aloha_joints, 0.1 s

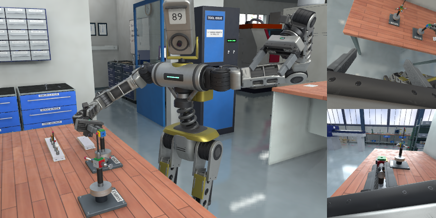R joints 42 48 -57 89 -24 44 -113, 494 -84 137, 22 98 0, 94 -21 26, 15. L joints 82 122 -40 101 -49 95 -23, 239 491 400, 61 -29 -74, -37 -93 6, 110. Torso joints 473. Base. Camera 1138 839 486, -73 -64 -23, -66 75 -1
[1.423, 2.127, -0.702, 1.754, -0.863, 1.654, -0.409, 1.00, 0.738, 0.832, -0.996, 1.554, -0.415, 0.767, -1.979, 0.14, 0.473, 0.000, 0.000, 0.000]

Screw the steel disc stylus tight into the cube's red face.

[1.423, 2.127, -0.702, 1.754, -0.864, 1.654, -0.409, 1.00, 0.788, 0.852, -1.078, 1.553, -0.325, 0.752, -1.633, 0.10, 0.473, 0.000, 0.000, 0.000]
